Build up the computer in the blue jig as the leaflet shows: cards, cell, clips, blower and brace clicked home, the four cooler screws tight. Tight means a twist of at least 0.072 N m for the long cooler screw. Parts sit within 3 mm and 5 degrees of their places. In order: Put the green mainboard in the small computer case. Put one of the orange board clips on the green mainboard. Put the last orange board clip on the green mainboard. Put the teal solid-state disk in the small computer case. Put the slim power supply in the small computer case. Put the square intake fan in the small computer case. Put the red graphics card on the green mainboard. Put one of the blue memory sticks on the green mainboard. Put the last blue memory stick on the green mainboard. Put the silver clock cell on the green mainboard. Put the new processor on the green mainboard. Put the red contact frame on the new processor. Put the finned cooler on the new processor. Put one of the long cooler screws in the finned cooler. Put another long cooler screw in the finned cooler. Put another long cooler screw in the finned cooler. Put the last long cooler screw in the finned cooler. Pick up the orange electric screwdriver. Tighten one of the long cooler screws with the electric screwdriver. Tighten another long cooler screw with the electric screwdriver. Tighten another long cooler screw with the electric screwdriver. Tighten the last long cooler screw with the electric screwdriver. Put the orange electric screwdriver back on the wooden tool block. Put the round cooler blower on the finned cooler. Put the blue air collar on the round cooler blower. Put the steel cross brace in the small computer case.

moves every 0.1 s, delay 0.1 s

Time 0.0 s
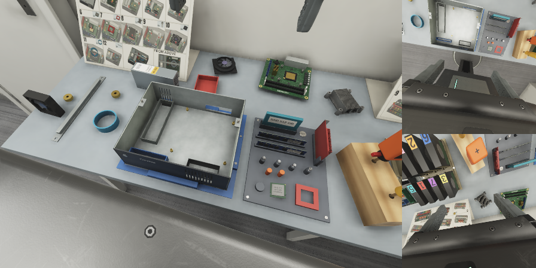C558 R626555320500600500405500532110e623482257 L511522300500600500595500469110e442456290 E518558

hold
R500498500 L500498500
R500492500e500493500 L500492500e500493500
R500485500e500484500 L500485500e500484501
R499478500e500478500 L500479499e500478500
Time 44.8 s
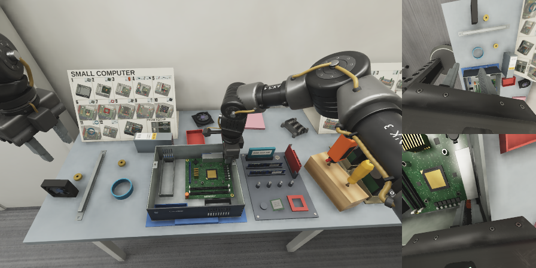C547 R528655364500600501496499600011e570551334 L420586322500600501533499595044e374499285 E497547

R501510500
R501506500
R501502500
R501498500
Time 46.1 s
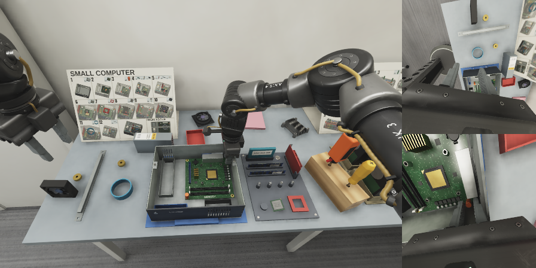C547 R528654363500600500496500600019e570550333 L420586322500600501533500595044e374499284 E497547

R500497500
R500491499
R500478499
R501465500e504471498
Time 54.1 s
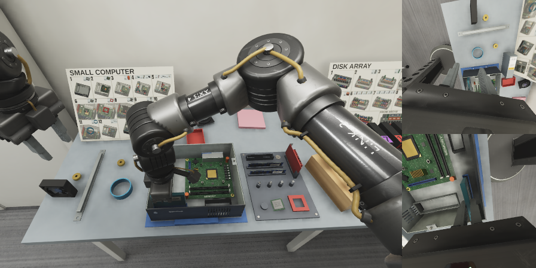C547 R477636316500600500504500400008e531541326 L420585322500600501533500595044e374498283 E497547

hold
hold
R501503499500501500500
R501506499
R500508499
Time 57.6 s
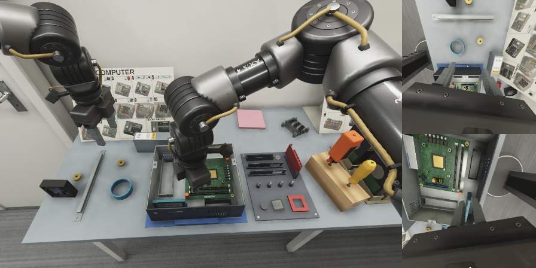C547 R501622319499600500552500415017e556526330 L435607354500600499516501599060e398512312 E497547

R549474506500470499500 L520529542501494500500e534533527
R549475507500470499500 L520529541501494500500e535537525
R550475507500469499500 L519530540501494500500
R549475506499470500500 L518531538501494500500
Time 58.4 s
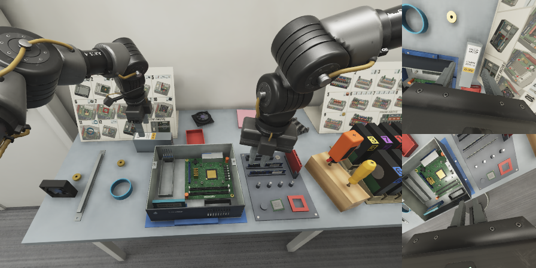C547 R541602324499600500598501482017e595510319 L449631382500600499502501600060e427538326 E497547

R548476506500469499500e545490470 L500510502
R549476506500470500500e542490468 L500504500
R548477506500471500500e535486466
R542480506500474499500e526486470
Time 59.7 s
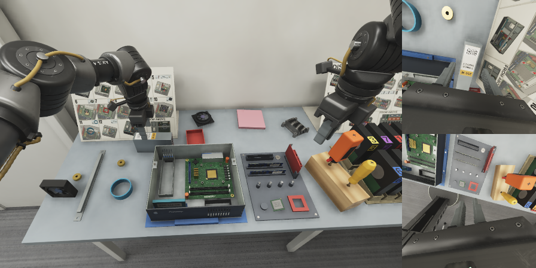C547 R575586328500600500586500552017e625502296 L449635383500600500501500600060e430544327 E497547

L498502499
L497506499
L495512499
L494516499
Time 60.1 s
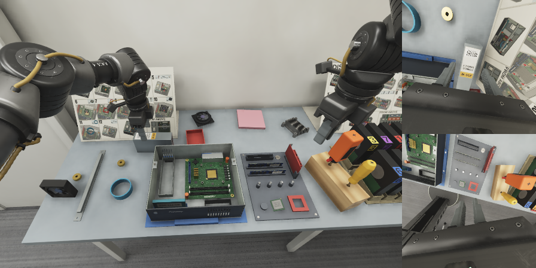C547 R575586328500600500586500552017e625502296 L449637383500600500501500600060e429544327 E497547

L496519500
L498519500
L500515499
L500509500
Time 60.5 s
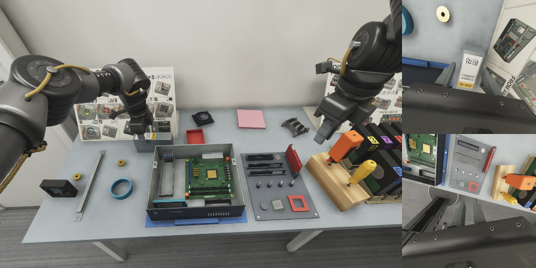C547 R575586328500600500586500552017e625502295 L447645382500600500501500600060e430550327 E497547

hold
hold
hold
L500500500500500500460
L500500500500500500460
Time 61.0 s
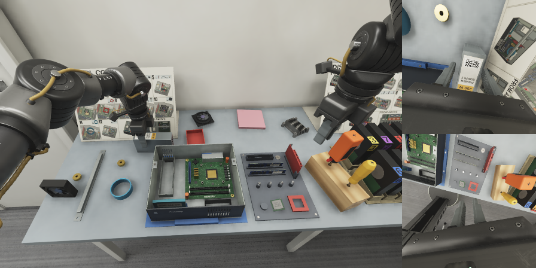C547 R575586328500600500586500552017e625502296 L447647383500600500501500600060e430552327 E497547

L500500500500500500460
L500500500500500500460
L500499500500500500490
L500499500500500500490
L500499500500500500490
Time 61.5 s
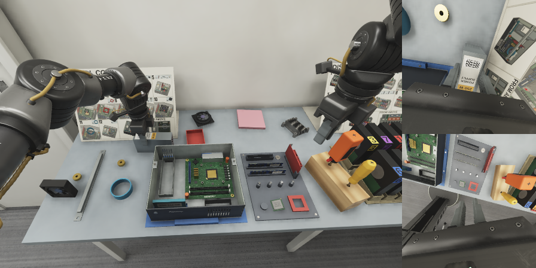C547 R575586328500600500586500552017e625502296 L447647383500600500501500600041e430552327 E497547

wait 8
L500495500
L500490500
L500477500500499500500
L501464498500498499500
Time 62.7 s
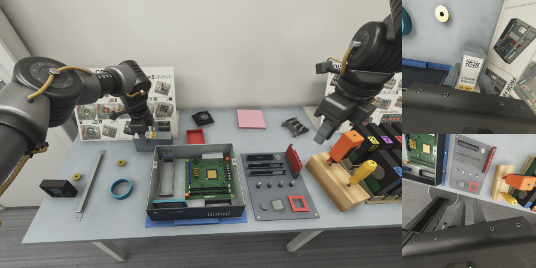C547 R575586328500600499586501552017e625502295 L447645382499600500501500600041e430551327 E497547

L503452494500495499500
L506450490500491499500
L509453485500484499500
L512461479500478499500
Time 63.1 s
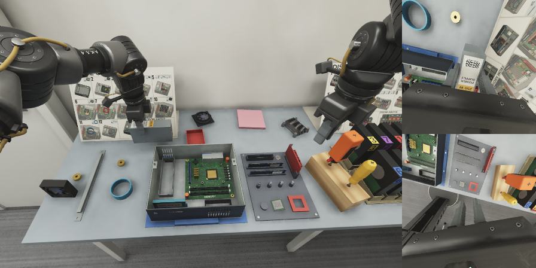C547 R575586328500600500586501552017e625502295 L449624379499600500486500599041e424535325 E497547

L514470475500473499500
L516479472500470499500e485483494
L517487470500470499500e491483495
L517490470500469499500e491486495
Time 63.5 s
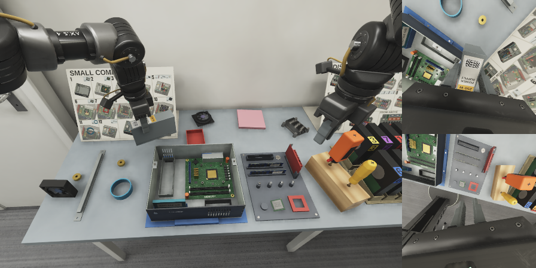C547 R575586328500600499586501552017e625502295 L455616369499600500452500587041e419529323 E497547

L517492470500469499500e494488496
L517494470500468499500e494493497
L516496470500469499500e497495498
L516498471500469499500e499494498
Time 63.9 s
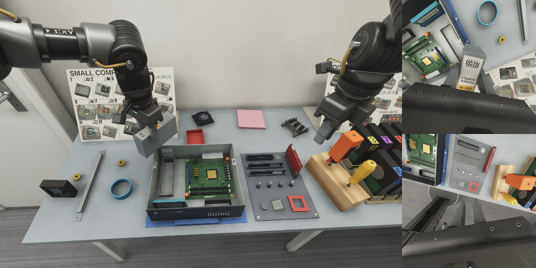C547 R575586328500600500586501552017e625502295 L462614356500600500418500557041e416525322 E497547

L516500471500468500500e501497499
L516502471500469500500e501503501
L516507473501472499500e502506502
L513514477501476499500e504508503
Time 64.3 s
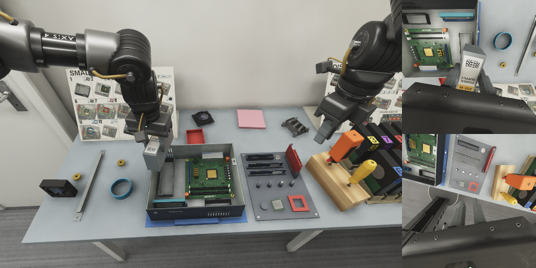C547 R575585328500600500586501552017e625502295 L468615344499600499401499515041e416524322 E497547

L508525486500485500500e504516505
L503533495500494500500e504523506
L500537499e504527506
L500534499e503525505
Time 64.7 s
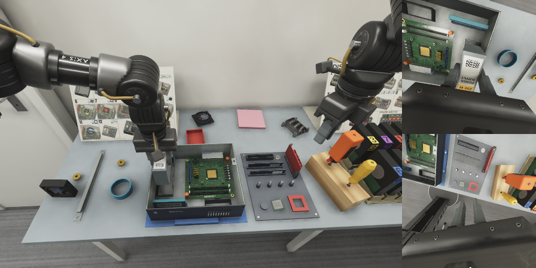C547 R575585328500600500586500552017e625502295 L471628340500600499400500496041e418531324 E497547

L500522499e504517503
L500510499e501507501
L500501500e501502500
Le499499500
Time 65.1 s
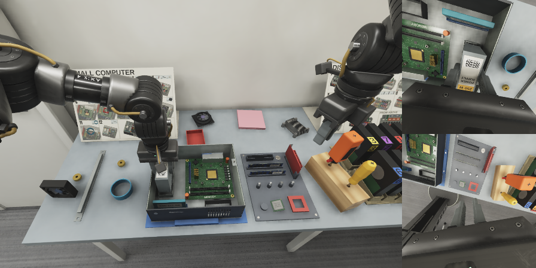C547 R575586328500600500586500552017e625502295 L471638339500600499400500496041e419540325 E497547

L500497500
hold
hold
hold
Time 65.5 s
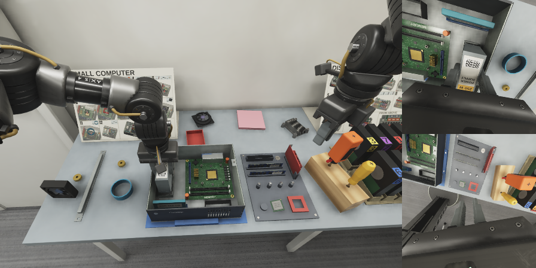C547 R575587328500600500586500552017e625502296 L471638339500600499400500496041e419541325 E497547

L501500499
L501503499502499500500
L500506499
L500506500
L500506499
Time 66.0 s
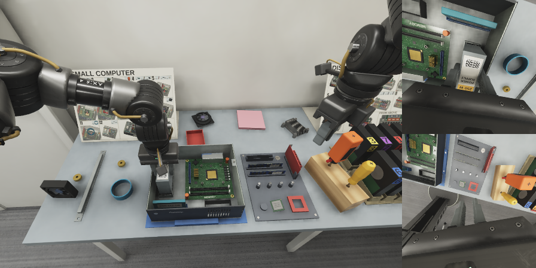C547 R575587328500600500586500552017e625502296 L471641339500600500400500496041e419543325 E497547

L500504499
hold
hold
hold
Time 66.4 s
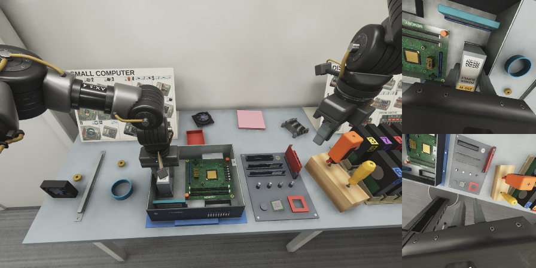C547 R575587328500600500586501552017e625502296 L471643339500600500400500496041e420544326 E497547

L500500500
L500503500
L500504500
L500503499
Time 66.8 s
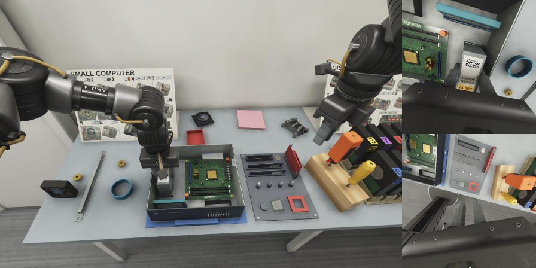C547 R575587328500600500586500552017e625502296 L471645339500600500400500496041e420545326 E497547

L500501499
hold
hold
L501499500500500500510
L501499500500500500506
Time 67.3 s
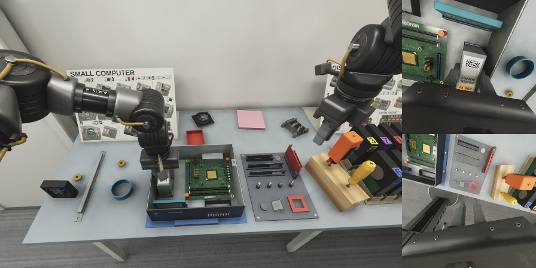C547 R575587328500600500586500552017e625502296 L471646339500600500400500496041e420546326 E497547

hold
hold
L499500499
L499497499
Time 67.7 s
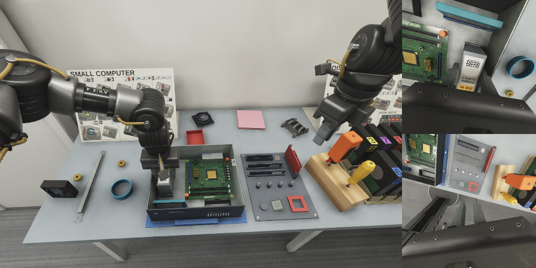C547 R575587328500600500586500552017e625502296 L471646339500600500400500496047e420546326 E497547

L499491500
L500479500
L499469499e496475497
L492467499e491473495
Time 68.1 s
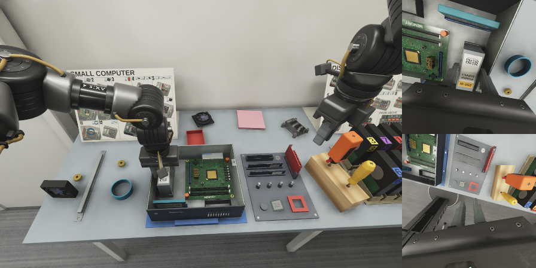C547 R575587328500600500586500552017e625502296 L471641339500600500400500496047e419543326 E497547

L483471498500501500540
L469479497500501500540
L454486496500501500540
L446493495499501500533
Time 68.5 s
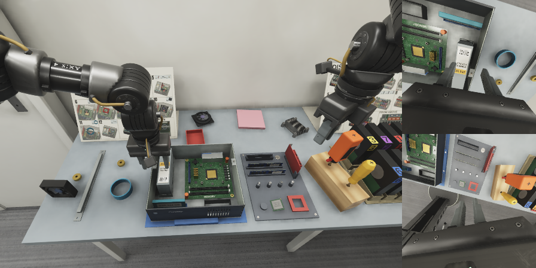C547 R574586329500600500586501552017e624502296 L464628339500600501400500497065e411533323 E497547

L443495494
L444497494500501500500e453495475
L444498494e456496473
L444499494500501500500e457499471
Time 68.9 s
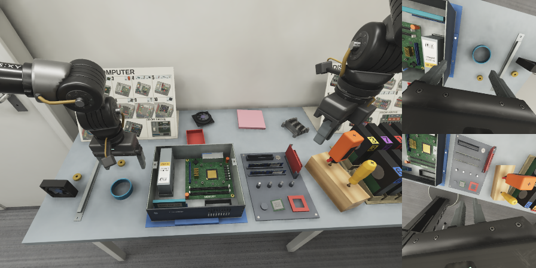C547 R575586328500600500586501552017e625502295 L441626337500600500400500498098e391530313 E497547

L443500495e460502470
L442502495500501501500e463502469
L442502495500502501500e466503468
L443503495e469504468
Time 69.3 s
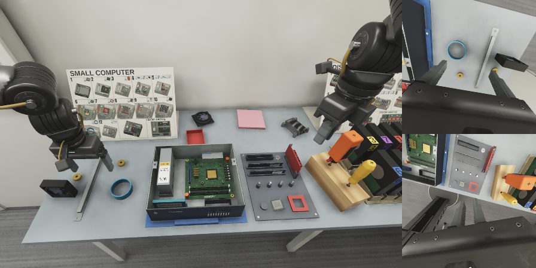C547 R575586328500600500586501552017e625502296 L416626334500600500400500499098e373531301 E497547

L445504494500501500500e473505469
L447507495
L451511495500501500500
L466517496
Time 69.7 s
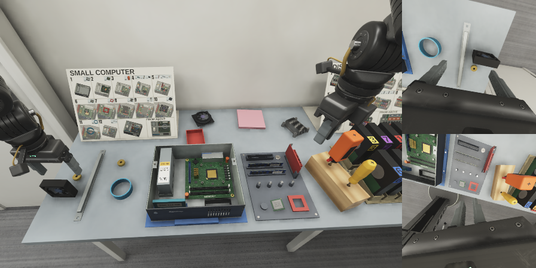C547 R575585328500600500586501552017e625502296 L392628332500600501400500501098e360533287 E497547

L480520498
L492516500e498514500
L499511501e498512500
L501505500
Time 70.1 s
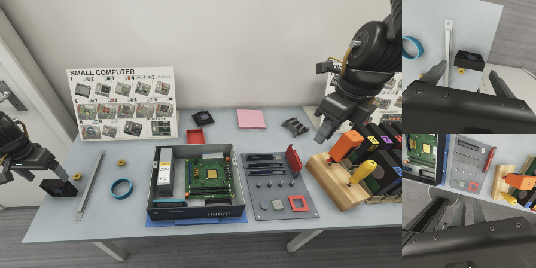C547 R575585328500600500586500552017e625502296 L382635331501600500400501502098e357538283 E497547

hold
hold
hold
L500500500
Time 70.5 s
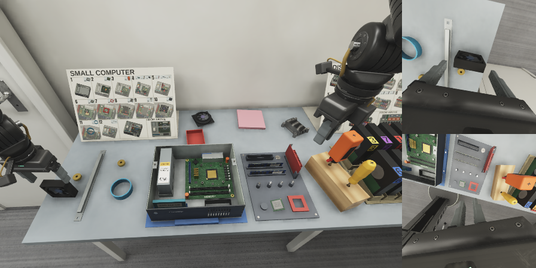C547 R575586328500600500586500552017e625502296 L382637331500600500400500502098e356540283 E497547

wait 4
L500500500
hold
hold
L500503500
L500507500
L499512500
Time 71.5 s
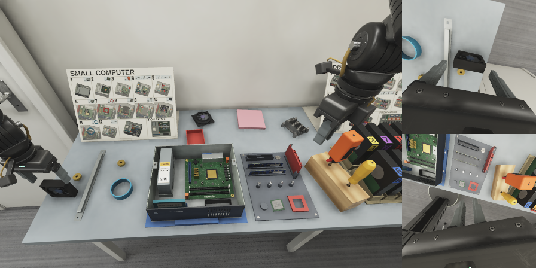C547 R575586328500600500586500552017e625502296 L382638331500600500400500502098e356540283 E497547

L499517500
L499519499
L500519499
L500514500
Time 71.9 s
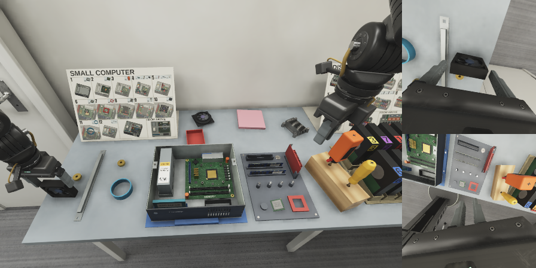C547 R575586328500600500586500552017e625502296 L382645331500600500400500502098e357544285 E497547

L500509500
L500504500500499501500
hold
L500500500500500500500
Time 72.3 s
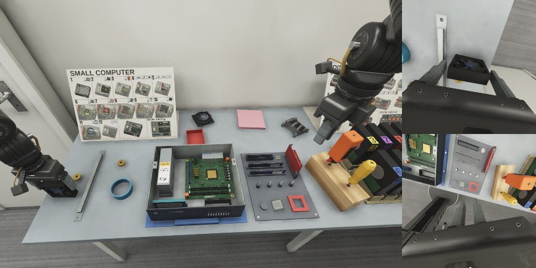C547 R575586328500600500586500552017e625502296 L382648331500600500400500501098e358546286 E497547

hold
L500500500500500500460
L500499500500500500460
L500499500500500500460
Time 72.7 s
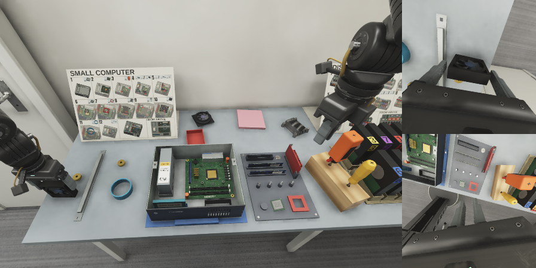C547 R575586328500600500586500552017e625502296 L382648332500600500400500502091e358546286 E497547

L500500500500500500460
L501500499500500500490
L501500499500500500490
L500500500500500500490
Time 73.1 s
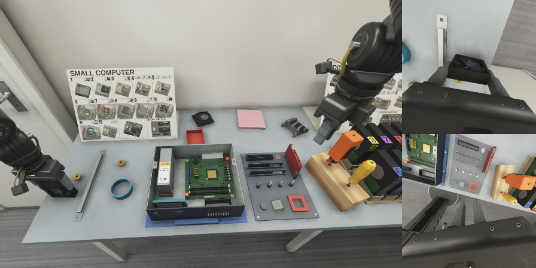C547 R575586328500600500586500552017e625502296 L382648331500600500400500502079e358546286 E497547

hold
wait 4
L500497500
L501492500
L505484499
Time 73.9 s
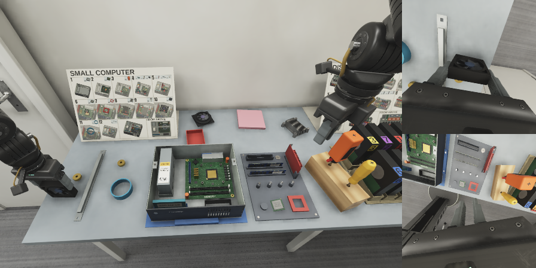C547 R575586328500600500586500552017e625502296 L382647331500600500400500502079e357546285 E497547

L512478498
L525475498
L538476497
L546477496500499500500e514485517
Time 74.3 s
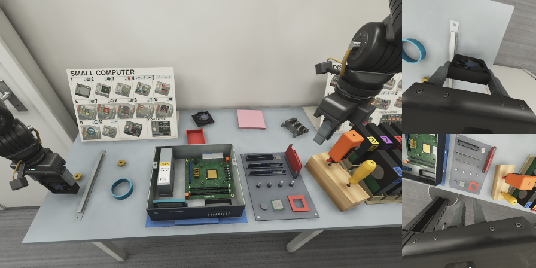C547 R575586329500600500586500552017e625502296 L390639331500600501400500502079e358542286 E497547

L550478495e517484520
L551479495e522486524
L551480495e524486525
L552481495499499499500e529487527
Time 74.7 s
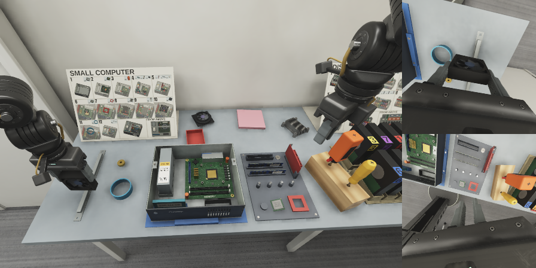C547 R575586328500600500586500552017e625502296 L410629328499600501400499501079e365536294 E497547

L552483495e532486527
L552484495
L553485495500500500500
L553488495500499500500
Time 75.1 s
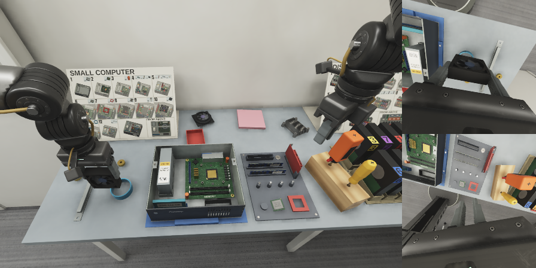C547 R575586328500600500586500552017e625502296 L436621326500600500400500500079e383529308 E497547

L553490495
L554493495
L554495494e550493521
L555496494500499500500e553494519
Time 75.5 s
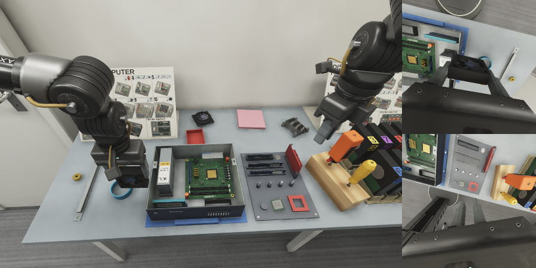C547 R575586328500600500586500552017e625502296 L459618323500600500400500499079e403526318 E497547

L555497495e555490514
L555501495e558488510
L554503495e555495508
L554504495500499499500e552503506
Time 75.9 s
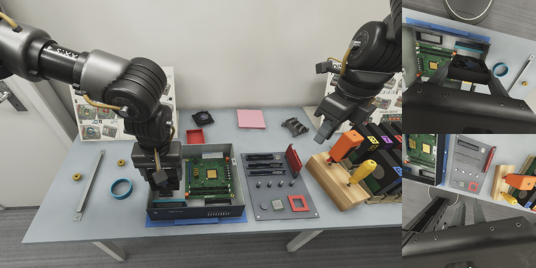C547 R575585328500600500586500552017e625502296 L479618322499600500400499498079e421523322 E497547

L554507495e553508504
L552511495e553511501
L551515495
L545520495500499500500
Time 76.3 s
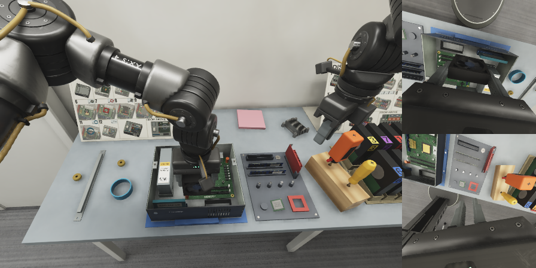C547 R575586328500600500586500552017e625502296 L502622319499600500400499497079e444525324 E497547

L538524496
L524528498e523528500
L511529499501500499500
L502522500
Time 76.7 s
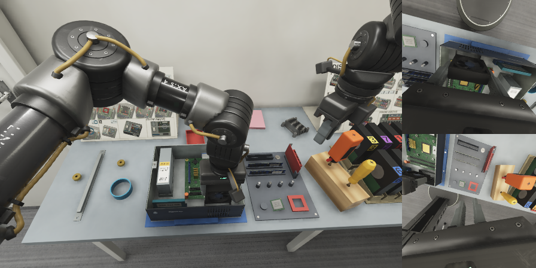C547 R574586329500600500586501552017e624502296 L515633318499600500400499496079e460535323 E497547

L499512500
L500504500
hold
hold
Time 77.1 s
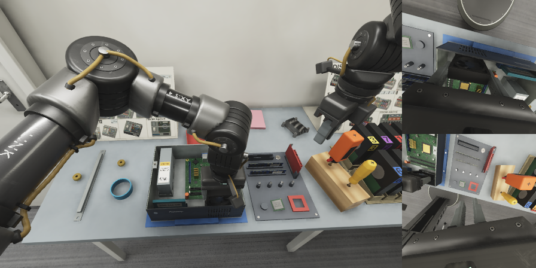C547 R575585329500600500586500552017e625502296 L516638318500600500400500496079e462541323 E497547

hold
hold
L499502500
L499505500501500500500
L500508500
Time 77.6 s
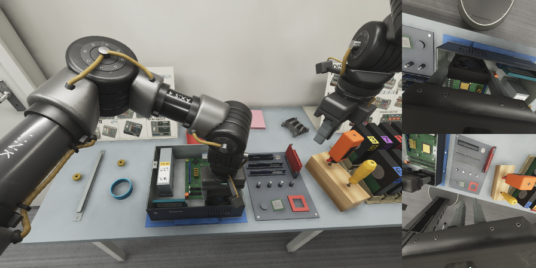C547 R575585328500600500586500552017e625502295 L516638318500600500400500496079e462541323 E497547

L500509500
L500508500
L500505499
L500503499
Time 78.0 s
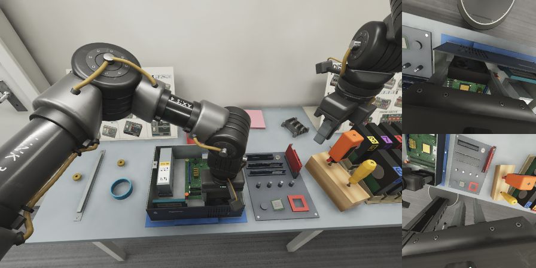C547 R575585328500600500586501552017e625502296 L516641318500600501400500496079e462543323 E497547

hold
hold
hold
L499503500
L499507500
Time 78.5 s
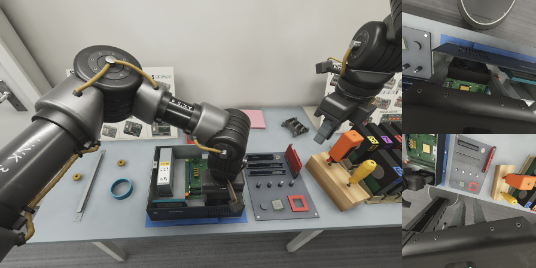C547 R575585328500600500586500552017e625502296 L516642318500600501400500496079e463544323 E497547

L500510500
L500509500
L500506500
hold
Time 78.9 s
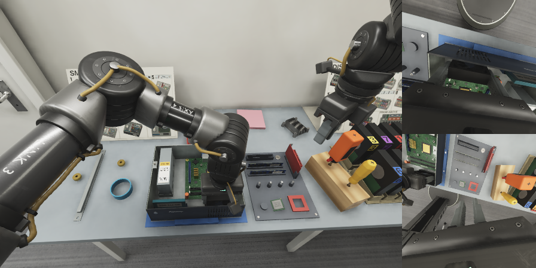C547 R575585328500600500586500552017e625502295 L516646318500600501400500496079e463547323 E497547

hold
L500500500500500500510
L500500500500500500508
hold
